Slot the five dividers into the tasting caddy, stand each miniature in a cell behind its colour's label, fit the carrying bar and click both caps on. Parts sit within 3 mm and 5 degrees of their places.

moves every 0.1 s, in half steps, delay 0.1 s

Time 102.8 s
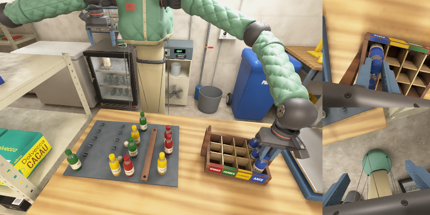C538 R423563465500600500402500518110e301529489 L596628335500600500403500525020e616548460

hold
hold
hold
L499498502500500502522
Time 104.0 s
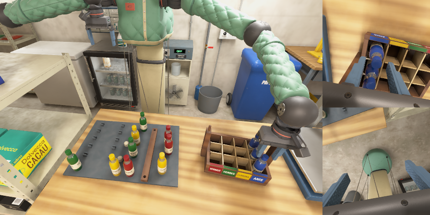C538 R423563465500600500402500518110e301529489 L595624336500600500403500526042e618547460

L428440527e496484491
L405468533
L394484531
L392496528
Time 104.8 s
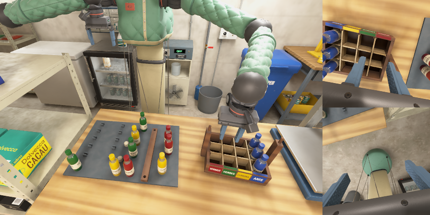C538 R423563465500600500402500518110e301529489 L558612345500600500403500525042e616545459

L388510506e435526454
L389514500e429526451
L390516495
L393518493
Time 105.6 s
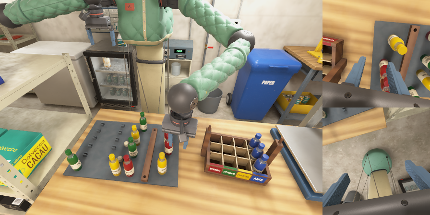C538 R423563465500600500402500518110e302529489 L509620342500600500403500526042e587555440

L446506490
L472504496
hold
hold
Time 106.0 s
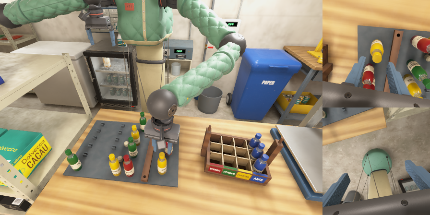C538 R422563465500600500402500518110e302529489 L499622340500600500403500526042e581556437

hold
hold
hold
hold
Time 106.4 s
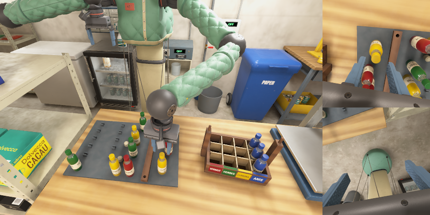C538 R422563465500600500402500518110e302529489 L499622340500600500403500526042e581556437

hold
hold
L501516504
L503536503
L501542504
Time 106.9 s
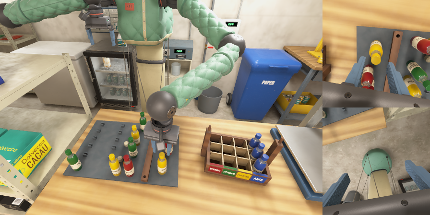C538 R422563465500600500402500518110e302529489 L499625340500600500403500526042e581556438

L500532502
L500518502
hold
hold
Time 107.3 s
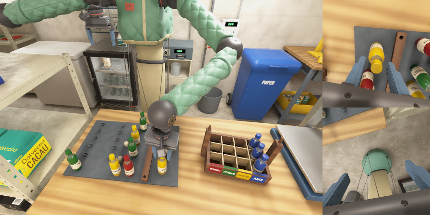C538 R423563465500600500402500518110e302529489 L499631340500600500403500526042e579560438

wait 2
L499498502500500500460
L499498502500500500460
L500496502500500500460
L500496502500500500472
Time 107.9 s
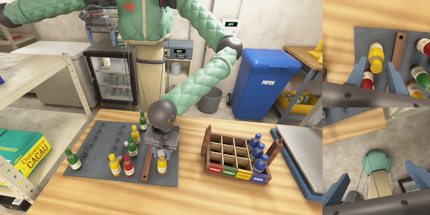C538 R423563465500600500402500518110e302529489 L499631340500600500403500526028e579560438

hold
hold
L499492504
L499476504
L502456501
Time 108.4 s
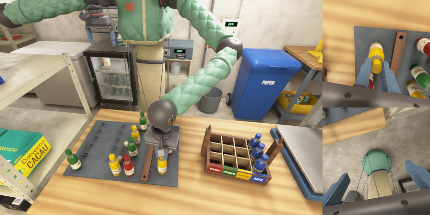C538 R423563465500600500402500518110e302529489 L499630340500600500403500526020e580559438

L512430497e497470486
L525412494
L556426485
L587452477
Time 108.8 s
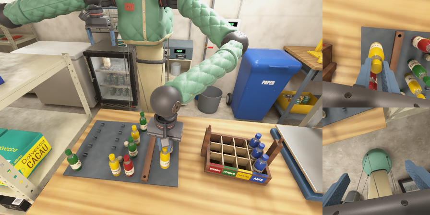C538 R422563465500600500402500518110e302529489 L503616338500600500403500526020e583554438

L606470477
L611476482e527484510
L609476492e532480513
L611472500e537482518
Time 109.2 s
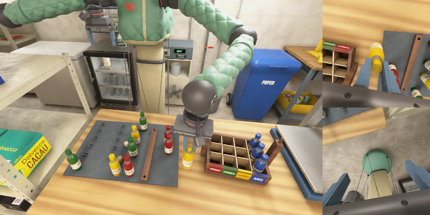C538 R423563465500600500402500518110e302529489 L526610334500600500403500526020e593549441

L608474511e540486523
L609472519e543488527
L602472529e544488531
L602472541e553486541
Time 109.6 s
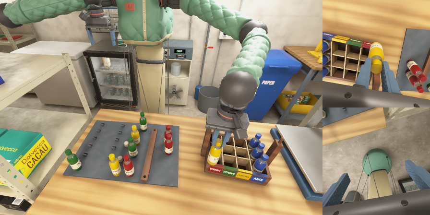C538 R423563465500600500402500518110e302530489 L553605337500600500403500526020e610543452

L595474551e551486541
L592476558e552486547
L588474565e557484556
L583474571e555482557
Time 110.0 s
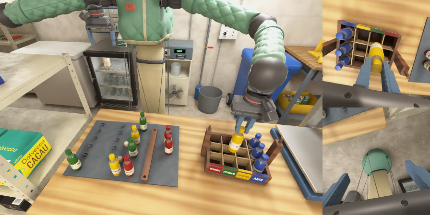C538 R423563465500600500402500518110e301530489 L574600349500600500403500526020e625539466

L575476575e554478561
L564478571
L544482555
L527488537
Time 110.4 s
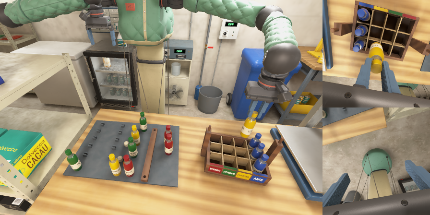C538 R423562465500600500402500518110e301530489 L588596363500600500403500526020e638533481

L508494517
hold
hold
hold
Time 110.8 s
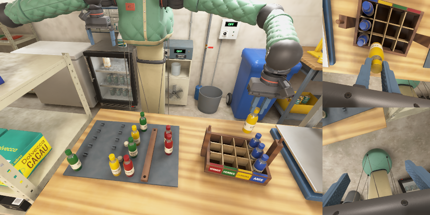C538 R423563465500600500402500518110e301530489 L589596365500600500403500526020e639532482

hold
hold
L499494506
L497494505
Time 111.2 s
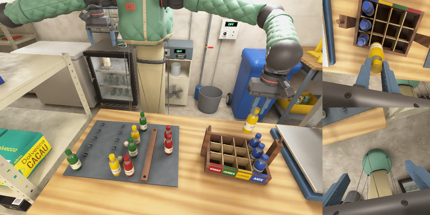C538 R423563465500600500402500518110e301530489 L590596365500600500403500526020e639532483

hold
L497494503
hold
hold
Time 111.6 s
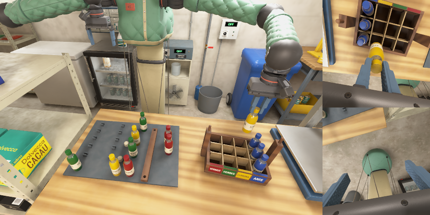C538 R423563465500600500402500518110e301530489 L589596365500600500403500526020e639532483

L499508502
L499524502
L499550502
L498570500
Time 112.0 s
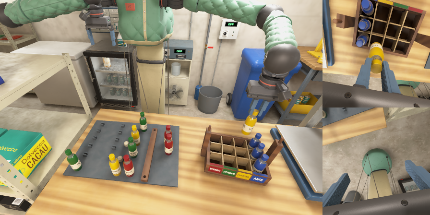C538 R423563465500600500402500518110e301530489 L589602365500600500403500526020e638534482

L499586502
L499588502
L499576502
L497564503e478528478
